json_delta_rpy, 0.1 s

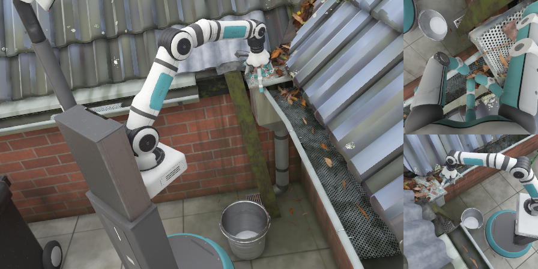R 737 -69 1042, 19 9 -98, 80 -60 10, 18, tips 0 -18 132, 111 -36 131, 10 13 132, -10 13 132, -111 -36 131. Camera -423 -885 1756, 54 61 -58, 66 -74 -16

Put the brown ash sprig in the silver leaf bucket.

{"arm": {"position": {"x": 5.7, "y": 3.3, "z": -3.8}, "rotation": {"roll": 0.4, "pitch": 0.0, "yaw": -2.9}, "grip": 0.12}}
